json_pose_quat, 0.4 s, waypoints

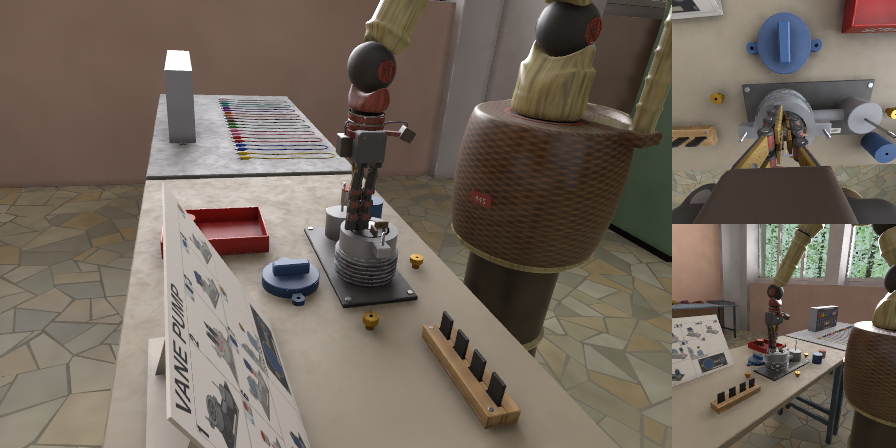R 565 -1 133, 0 0 -100, -30 -96 0, 4. Base. Camera 1084 655 515, -53 -73 -43, -83 56 7
{"arm": {"position": [0.565, -0.001, 0.133], "rotation": [0.001, 0.989, -0.149, 0.002], "gripper": 0.004}, "base": [0.000, 0.000, 0.000]}

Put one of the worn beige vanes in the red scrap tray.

{"arm": {"position": [0.573, -0.007, 0.193], "rotation": [0.000, 0.989, -0.149, 0.005], "gripper": 0.000}}
